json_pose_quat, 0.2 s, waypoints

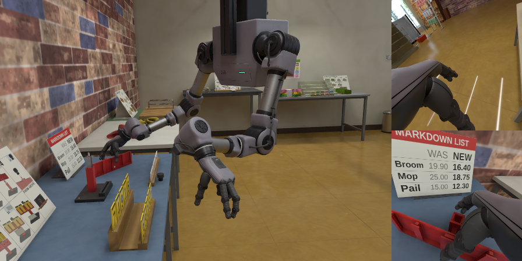R 452 -597 56, 39 18 -90, 42 -91 0, 91, tips 15 -6 124, 25 100 126, 5 100 125, -11 40 66, -27 37 59. L 478 397 160, 17 5 -98, 26 -97 0, 96, tips 15 12 123, 26 -105 124, 5 -106 125, -11 -40 66, -27 -38 59. Base. Camera 958 1079 551, -52 -83 -21, -84 54 -3
{"right": {"position": [0.452, -0.597, 0.056], "rotation": [0.048, -0.953, -0.211, -0.213], "gripper": 0.091, "thumb": [0.015, -0.006, 0.124], "index": [0.025, 0.100, 0.126], "middle": [0.005, 0.100, 0.125], "ring": [-0.011, 0.040, 0.066], "little": [-0.027, 0.037, 0.059]}, "left": {"position": [0.478, 0.397, 0.160], "rotation": [0.012, -0.987, -0.129, -0.089], "gripper": 0.096, "thumb": [0.015, 0.012, 0.123], "index": [0.026, -0.105, 0.124], "middle": [0.005, -0.106, 0.125], "ring": [-0.011, -0.040, 0.066], "little": [-0.027, -0.038, 0.059]}, "base": [0.000, 0.000, 0.000]}

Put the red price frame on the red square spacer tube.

{"right": {"position": [0.453, -0.598, 0.044], "rotation": [0.045, -0.952, -0.214, -0.213], "gripper": 0.075, "thumb": [0.015, 0.004, 0.124], "index": [0.024, 0.091, 0.126], "middle": [0.005, 0.090, 0.125]}, "left": {"little": [-0.027, -0.037, 0.060]}}
